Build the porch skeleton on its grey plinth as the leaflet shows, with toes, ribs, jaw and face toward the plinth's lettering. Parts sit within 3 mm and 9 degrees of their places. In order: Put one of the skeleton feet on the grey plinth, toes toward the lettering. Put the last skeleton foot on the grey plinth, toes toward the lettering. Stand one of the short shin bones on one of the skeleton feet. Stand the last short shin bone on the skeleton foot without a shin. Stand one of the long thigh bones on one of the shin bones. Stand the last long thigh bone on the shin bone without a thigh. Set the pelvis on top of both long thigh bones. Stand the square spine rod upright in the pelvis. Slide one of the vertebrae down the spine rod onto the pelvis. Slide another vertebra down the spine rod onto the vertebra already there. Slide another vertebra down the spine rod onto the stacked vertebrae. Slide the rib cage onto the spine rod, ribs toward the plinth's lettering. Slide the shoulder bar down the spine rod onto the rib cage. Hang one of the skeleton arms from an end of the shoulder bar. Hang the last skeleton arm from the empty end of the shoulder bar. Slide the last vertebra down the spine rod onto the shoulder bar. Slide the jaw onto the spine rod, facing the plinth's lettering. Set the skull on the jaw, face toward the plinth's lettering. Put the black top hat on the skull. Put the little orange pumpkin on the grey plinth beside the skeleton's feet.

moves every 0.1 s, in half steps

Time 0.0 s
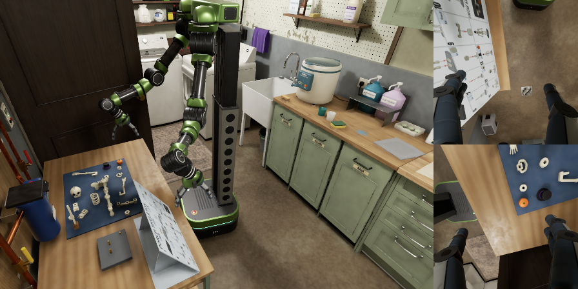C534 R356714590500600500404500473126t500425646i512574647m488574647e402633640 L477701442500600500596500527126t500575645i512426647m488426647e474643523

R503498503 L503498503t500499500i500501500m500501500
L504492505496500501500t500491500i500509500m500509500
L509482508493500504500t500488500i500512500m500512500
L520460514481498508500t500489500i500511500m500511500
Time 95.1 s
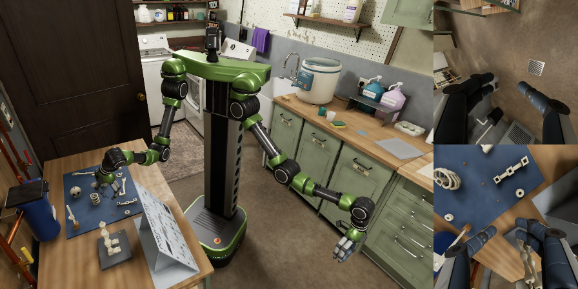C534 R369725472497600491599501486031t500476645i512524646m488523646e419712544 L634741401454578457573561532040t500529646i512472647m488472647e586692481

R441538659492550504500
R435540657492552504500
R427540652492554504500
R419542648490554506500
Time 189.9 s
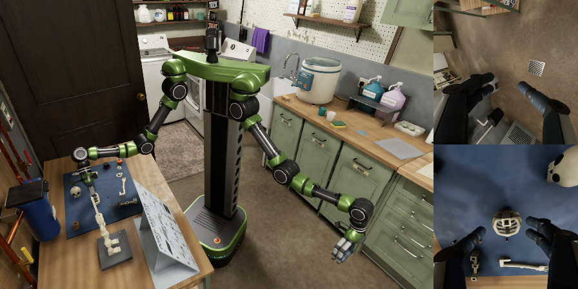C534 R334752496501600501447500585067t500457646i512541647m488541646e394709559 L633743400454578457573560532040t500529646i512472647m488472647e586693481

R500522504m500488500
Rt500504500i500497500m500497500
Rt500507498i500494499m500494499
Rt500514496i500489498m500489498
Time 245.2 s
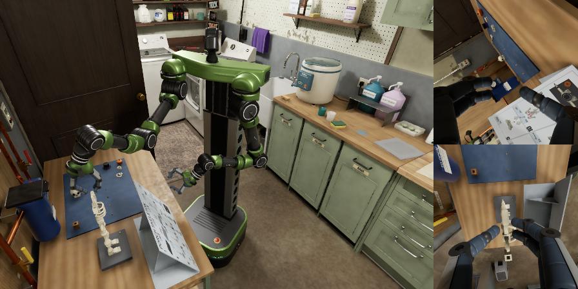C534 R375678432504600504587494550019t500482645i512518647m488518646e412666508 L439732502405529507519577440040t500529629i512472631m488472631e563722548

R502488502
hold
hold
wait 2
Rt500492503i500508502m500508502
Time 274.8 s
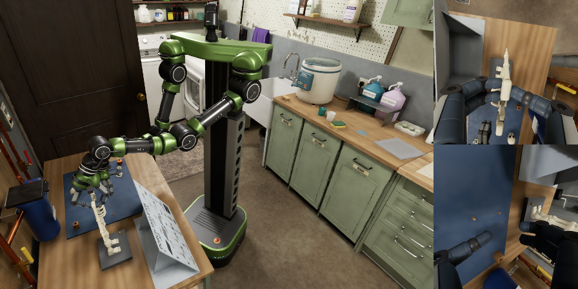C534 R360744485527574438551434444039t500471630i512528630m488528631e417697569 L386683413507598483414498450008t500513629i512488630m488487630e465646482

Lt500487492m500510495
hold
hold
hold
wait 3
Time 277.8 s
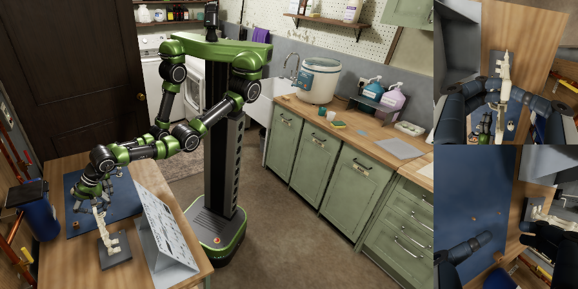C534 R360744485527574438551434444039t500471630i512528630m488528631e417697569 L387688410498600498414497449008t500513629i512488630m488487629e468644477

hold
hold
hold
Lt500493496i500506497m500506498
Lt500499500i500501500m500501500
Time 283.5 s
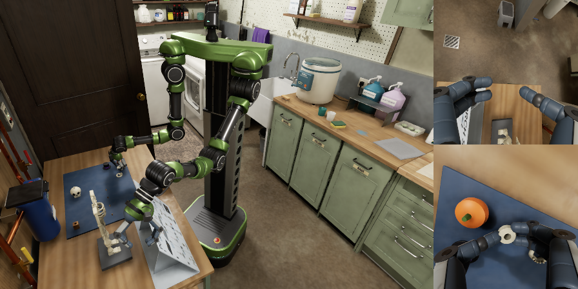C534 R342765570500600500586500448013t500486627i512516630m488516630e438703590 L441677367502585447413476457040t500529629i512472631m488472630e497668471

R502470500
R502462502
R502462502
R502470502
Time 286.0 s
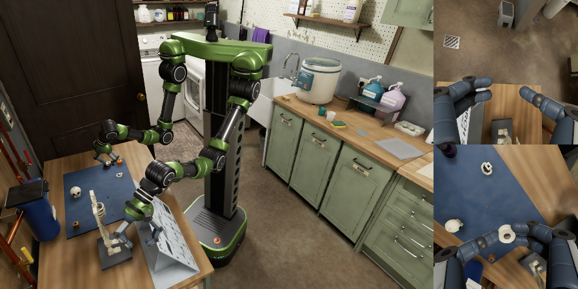C534 R356712512505600503600495492015t500484629i512516631m488516631e420697567 L441677367502585447413476457040t500529629i512472631m488472630e497668472

R538412365500468494500
R538414363500468494500
R538418363498468494500
R538422361498468496500
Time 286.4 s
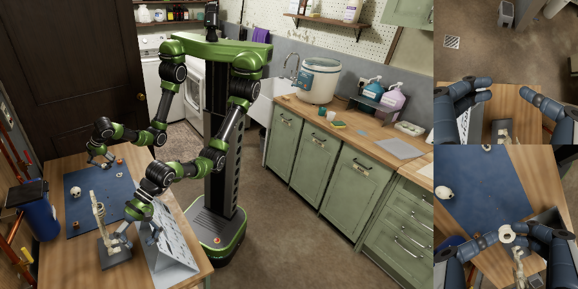C534 R362698489508600504599492511015t500484629i512516631m488516631e414689550 L441677367502585447413476457040t500529629i512472631m488472630e497669472

R540424361498468496500
R540426359500466496500
R540430357500466496500
R540434355498466494500
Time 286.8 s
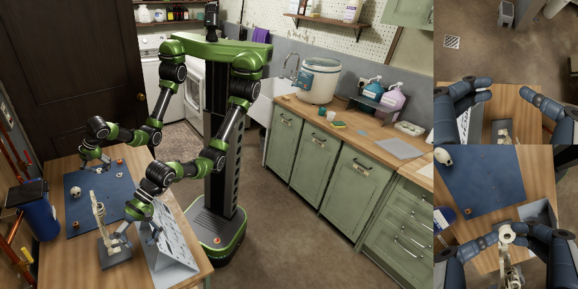C534 R369686466509599506595489530015t500484629i512516631m488516631e412676532 L441677367502585447413476457040t500529629i512472631m488472630e497669472

R540438353498466494500
R540440353498466496500
R540446353498466496500
R538458361498468496500
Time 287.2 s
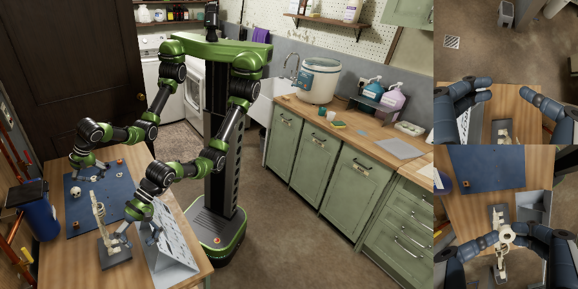C534 R375676441511599509587486547015t500484629i512516631m488516631e412658516 L441677367502585447413476457040t500529629i512472631m488472630e497669472

R534474373496470496500
R527492405496476498500
R520504437496484498500
R509508468
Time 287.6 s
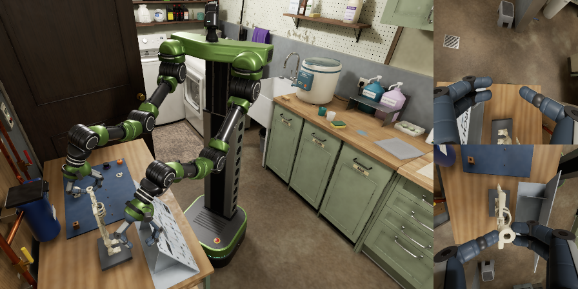C534 R380674422511599510579485560015t500484629i512516631m488516631e414640507 L442677367502585447413476457040t500529629i512472631m488472630e497669472

hold
hold
hold
hold
hold
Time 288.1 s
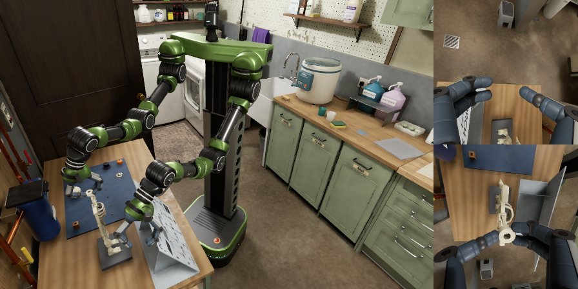C534 R381674420511599509578485561015t500484629i512516631m488516631e414639506 L442677367502585447413476457040t500529629i512472631m488472630e497669472

hold
R500498506
hold
hold
R500498506
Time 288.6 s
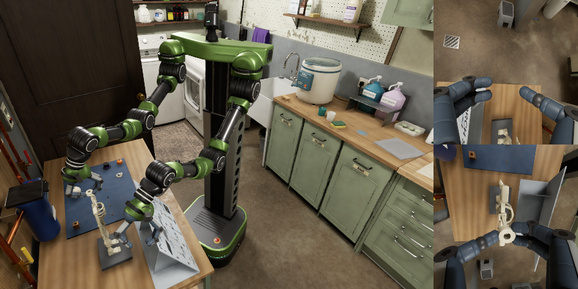C534 R381674421511599509578485561015t500484629i512516631m488516631e414639506 L441677367502585447413476457040t500529629i512472631m488472630e497669472

hold
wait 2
R500502504
R500506504
R500510506
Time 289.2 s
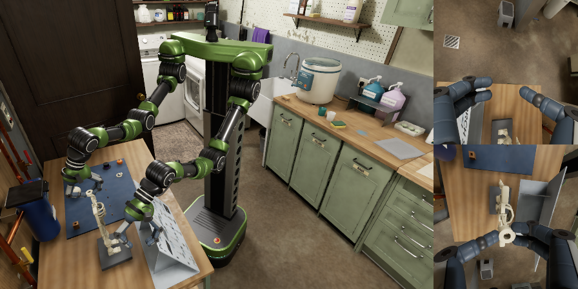C534 R380675421511599509578485561015t500484629i512516631m488516631e414639507 L441677367502585447413476457040t500529629i512472631m488472630e497669472

R500512506
R500512506
R500512506
R500512506500500502500
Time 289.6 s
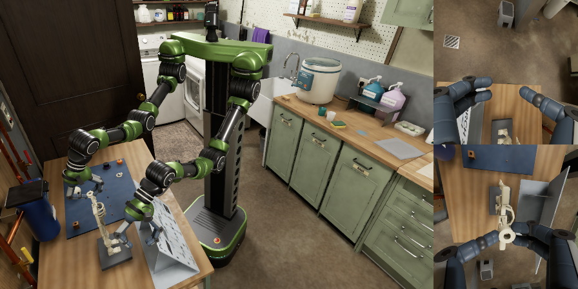C534 R380677421511599509578485561015t500484629i512516631m488516631e414641507 L441677367502585447413476457040t500529629i512472631m488472630e497669472

R502512506
R502510504
R502508504
R502508504
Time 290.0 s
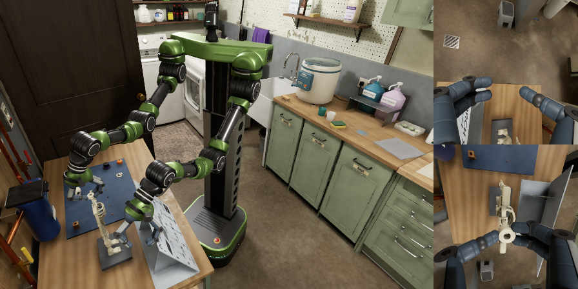C534 R380679421511599509578486561015t500484629i512516631m488516631e414642507 L442677367502585447413476457040t500529629i512472631m488472630e497669472

R500508504
R500508504
R500508504
R502510504
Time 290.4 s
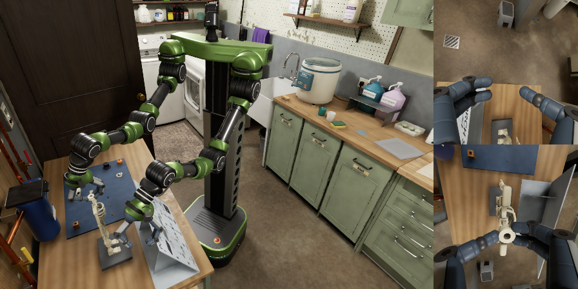C534 R380681421511599509578486561015t500484629i512516631m488516631e414642508 L441677367502585447413476457040t500529629i512472631m488472630e497669472

hold
R502504504
hold
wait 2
R500502504
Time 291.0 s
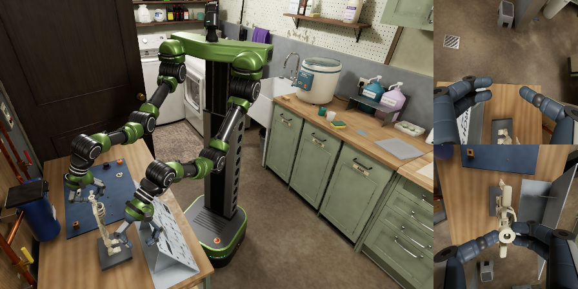C534 R381682421511599509578486561015t500484629i512516631m488516631e414643508 L441677367502585447413476457040t500529629i512472631m488472630e497669472

R500508504
R502516504
R502522504498500498500
R502528504
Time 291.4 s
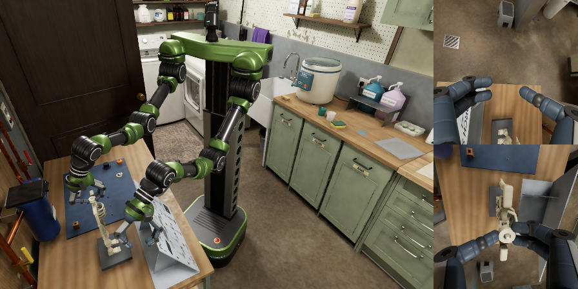C534 R381684421511599509578486561015t500484629i512516631m488516631e414644508 L441677367502585447413476457040t500529629i512472631m488472630e497669472

R502530504
R500528504
R500524504500500502500
hold
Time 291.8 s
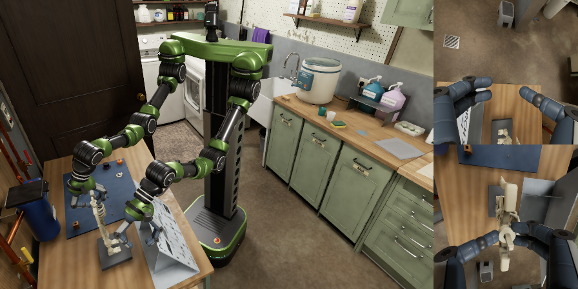C534 R381689421511599509578486561015t500484629i512516631m488516631e414646509 L441677367502585447413476457040t500529629i512472631m488472630e497669472

R502506504
hold
hold
hold
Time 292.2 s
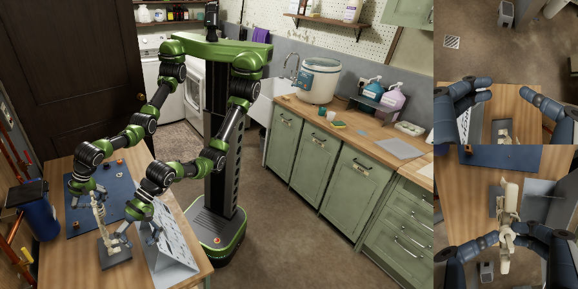C534 R381690421510599509578486561015t500484629i512516631m488516631e415646509 L442677367502585447413476457040t500529629i512472631m488472630e497669472

Rt500505499i500494497m500493496
Rt500501500i500498499m500498499
Rt500499500i500501500m500501500
Rt500498500i500502500m500502500
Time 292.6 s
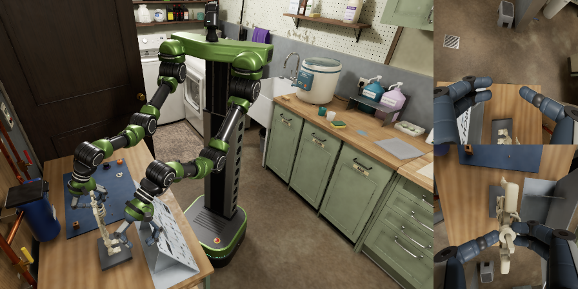C534 R381690421510599509578487561016t500483629i512517631m488517631e415646509 L442677367502585447413476457040t500529629i512472631m488472630e497669472

Rt500496500i500504500m500504500
Rt500495500i500505500m500505500
Rt500490501i500510500m500510500
Rt500492501i500507500m500507500
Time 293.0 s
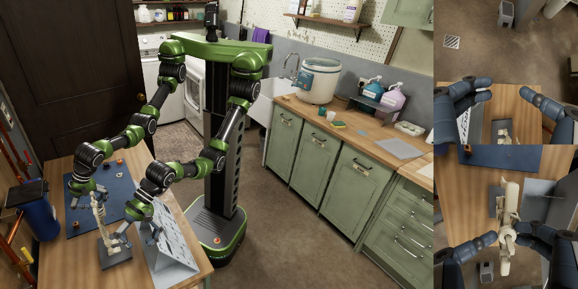C534 R381691421511599509578486561027t500478629i512522631m488522631e415646509 L441677367502585447413476457040t500529629i512472631m488472630e497669472

hold
Rt500498500
R500496504 L500498504
R500486504
R500470504
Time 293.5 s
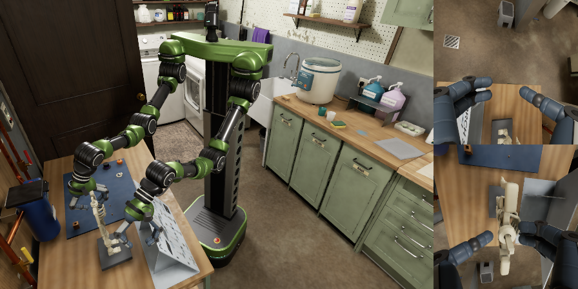C534 R381690421511599509578486561037t500472629i512526631m488526631e415646509 L441677367502585447413476457040t500529629i512472631m488472630e497669472

R494448508496500500500
R489434518490502500500t500498500i500502500m500502500
R473438543480506503500
R456452569470512505500
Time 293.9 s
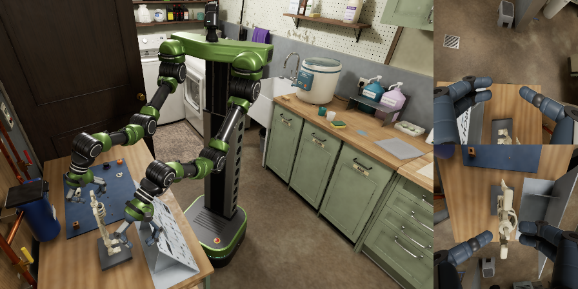C534 R379681423510599503579490561039t500471629i512528631m488528631e414649511 L442677367502585448413476457040t500529629i512472631m488472630e497669472

R439470600460516507500
R427480620452518507500
R420486638446520510500
R414488647442522510500
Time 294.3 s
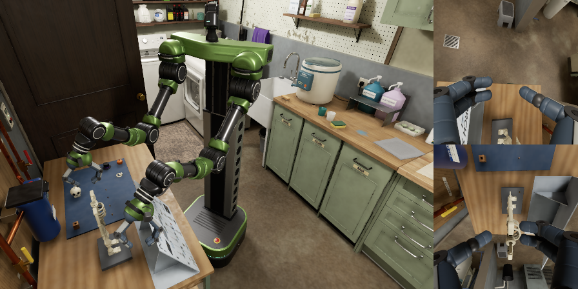C534 R368677439505597477584508553041t500471629i512528631m488528631e411671528 L441677367502585448413476457040t500529629i512472631m488472630e497669472

R412490653438524512500
R412490653438524512500
R416490646438522512500
R422490636442520510500
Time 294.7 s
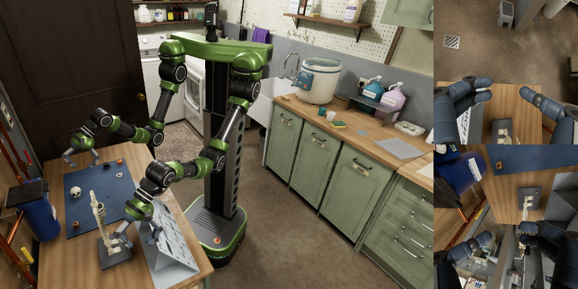C534 R353675463494583445589530535041t500471629i512528631m488528631e412689553 L441677367502585447413476457040t500529629i512472631m488472630e497669472

R437492610452518507500
R454494581466514505500
R473498549480508505500
R487498524
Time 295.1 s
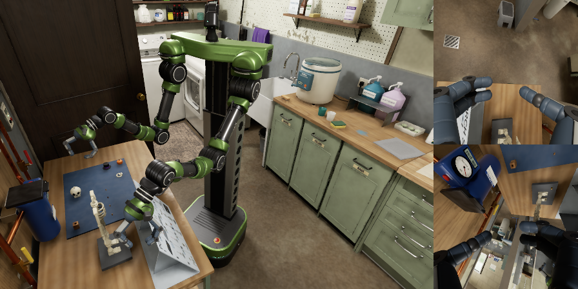C534 R344673478486569429590539519041t500471629i512528631m488528631e416696568 L441677367502585447413476457040t500529629i512472631m488472630e497669472

hold
hold
hold
hold
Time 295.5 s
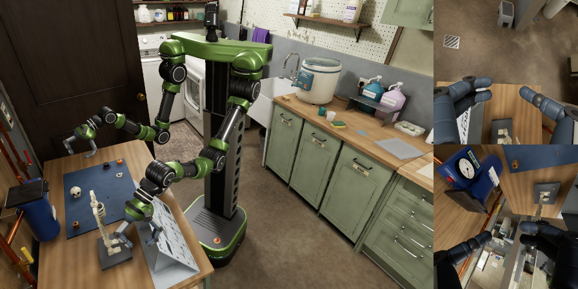C534 R343674479485568428590540518041t500471629i512528631m488528631e416697569 L441677367502585447413476457040t500529629i512472631m488472630e497669472

B499499505
B498498516
B496497531
B495495544
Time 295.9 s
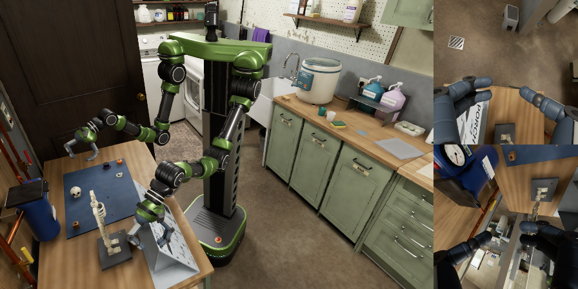C534 R349674470490568427588540524041t500471629i512528631m488528631e417697566 L455677365506585448416476451040t500529629i512472631m488472630e502669473

B494493555
B493492564
B492492569
B491492571
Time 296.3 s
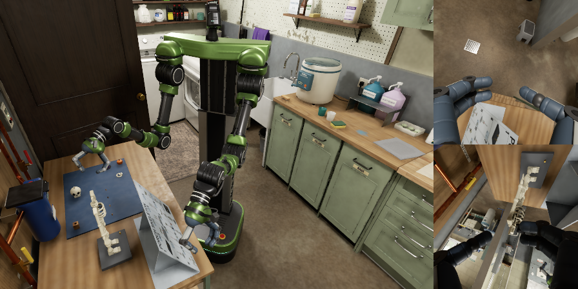C534 R372674448504568427582540541041t500471629i512528631m488528631e420697555 L497677365516585450427476436040t500529629i512472631m488472630e520669480

B491492571
B492492567
B493493559
B494494549
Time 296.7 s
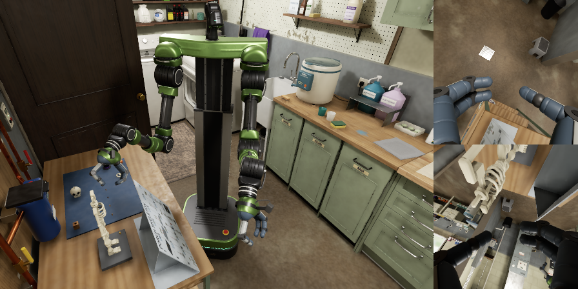C534 R399673431518568429572540556041t500471629i512528631m488528631e425697545 L537677374525585454441476423040t500529629i512472631m488472630e539669491

B496496537
B498497523
hold
hold
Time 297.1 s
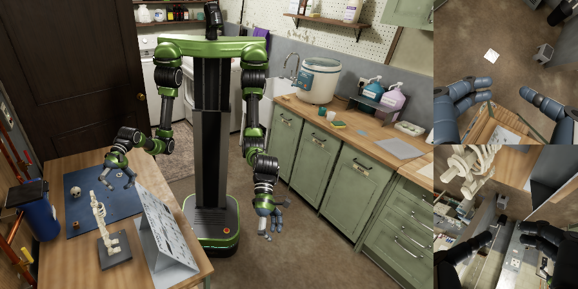C534 R407674426522568430569540560041t500471629i512528631m488528631e427697541 L548677378528585455445476420040t500529629i512472631m488472630e545669496

hold
hold
hold
hold
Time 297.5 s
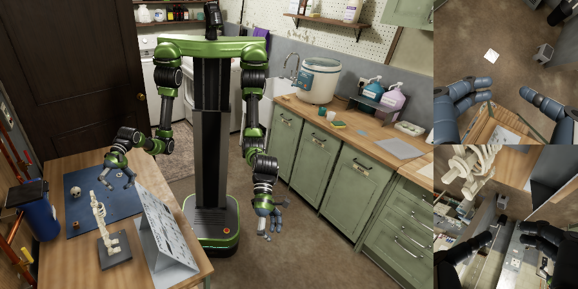C534 R407674426522568430569540560041t500471629i512528631m488528631e427697541 L548677378528585455445476420040t500529629i512472631m488472630e545669496

R501490503e499492497 L501490503e499488497
R501478503e499478497 L501478503e499476497
R501462503e499462497 L501462503e499460497
R501448503e498450495 L501446503e500448496
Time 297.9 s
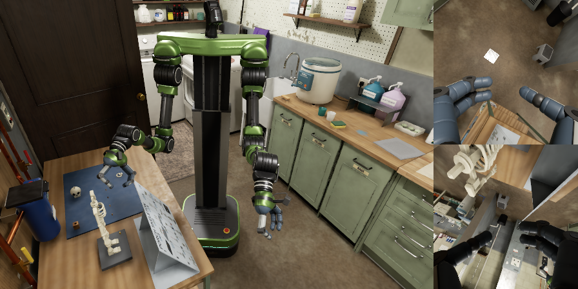C534 R407670426522568430569540560041t500471629i512528631m488528631e427694541 L548673377528585455445476420040t500529629i512472631m488472630e545666496

R501434503e498444490 L501434503e501440494
R501432503e497442489 L501432503e499438493
R501436503e497442492 L501438503e500440496
R499442502e500444496 L501444503e499442497
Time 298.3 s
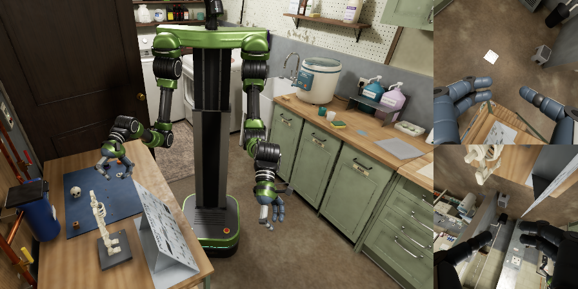C534 R407659426522568430569540560041t500471629i512528631m488528631e427685540 L548662377528585455445476420040t500529629i512472631m488472630e545656495

R501444503e499444497 L501444503e499442497
R501444503e499444497 L501444503e499442497
R501444503e499444497 L501444503e499442497
R501446503e501444498 L501446503e499444497
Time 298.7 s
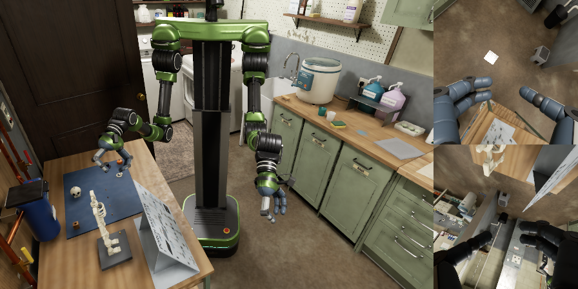C534 R407650426522568430569540560041t500471629i512528631m488528631e427676540 L548653377528585455445476420040t500529629i512472631m488472630e545647495

R501446503e499444497 L501446503e499444497
R501448503e501446498 L501448503e499444497
R501448503e501446498 L501448503e499444497
R501448503e501446498 L501448503e501444498
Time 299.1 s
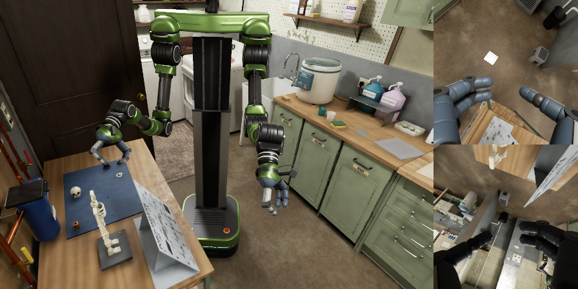C534 R407642426522568430569540560041t500471629i512528631m488528631e427667540 L548645377528585455445476420040t500529629i512472631m488472630e545639495

R501452503e502446501 L501452503e500446500
R501464503e503456504 L500464504e500456500
hold
hold
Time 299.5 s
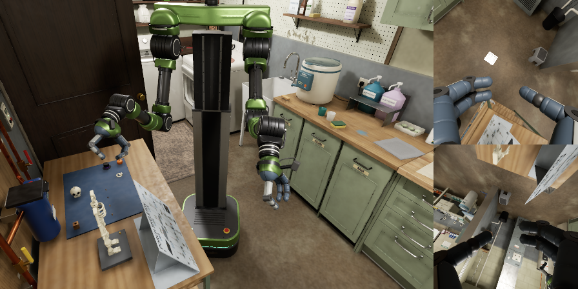C534 R407636426522568430569540560041t500471629i512528631m488528631e427660541 L548640378528585455445476420040t500529629i512472631m488472630e545632496

hold
hold
E497501
R501496503 L501496503 E479501
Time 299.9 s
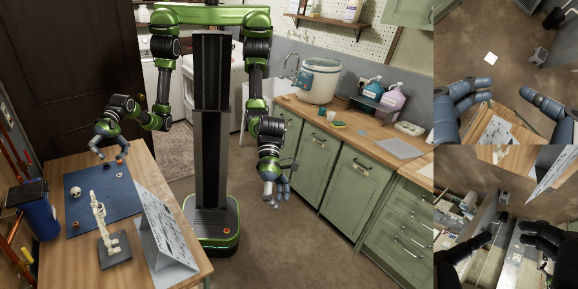C534 R407636426522568430569540560041t500471629i512528631m488528631e427659541 L548640377528585455445476420040t500529629i512472631m488472630e545631496

E449500
E419500
E402500
E407500
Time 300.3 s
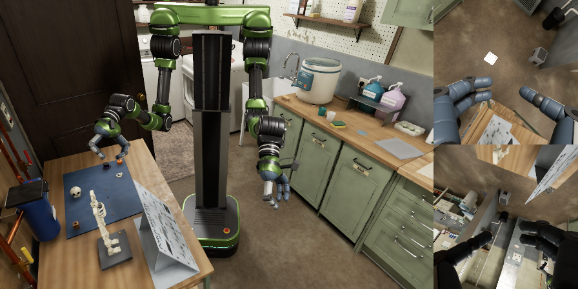C534 R407636426522568430569540560041t500471629i512528631m488528631e427659541 L548639378528585455445476420040t500529629i512472631m488472630e545631496

E432500
hold
hold
hold
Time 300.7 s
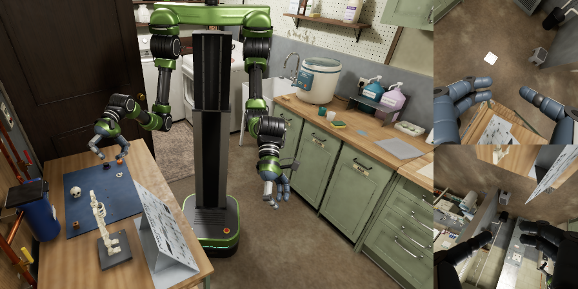C534 R407636426522568430569540560041t500471629i512528631m488528631e427659541 L548639377528585455445476420040t500529629i512472631m488472630e545631496

hold
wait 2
R500500504
R494508512502504494500t500496500i500504500m500504500
R489520526504508488500
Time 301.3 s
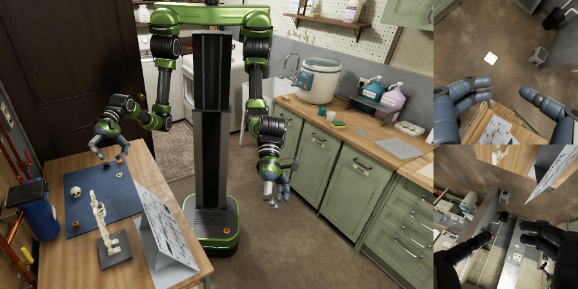C534 R407637427523568430570538560044t500469629i512530631m488530631e427659541 L548639377528585455445476420040t500529629i512472631m488472630e545631496

R478542553509518474500
R467564577513528461500
R456584598516540449500
R448596610518548443500
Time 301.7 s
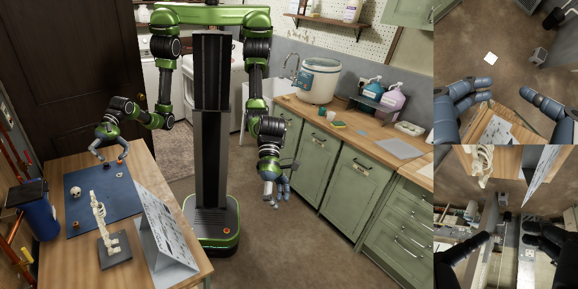C534 R401648439526567431586517548048t500467629i512532631m488532631e428662551 L548639377528585455445476420040t500529629i512472631m488472630e545631496

R447604618520554439500
R447606620520560437500
R449606620520564439500
R449606620520568439500
